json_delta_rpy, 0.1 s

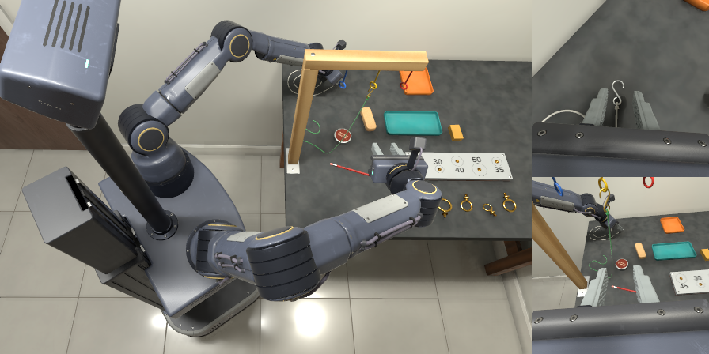R 512 -231 356, 48 70 -53, 83 -56 1, 34. L 781 176 49, 61 -3 -79, -6 -100 0, 34. Base. Camera 14 -424 1103, 26 35 -90, 82 -56 2

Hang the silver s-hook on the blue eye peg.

{"left": {"position": {"x": 1.0, "y": 0.7, "z": -4.3}, "rotation": {"roll": 0.0, "pitch": 0.0, "yaw": 0.3}}}
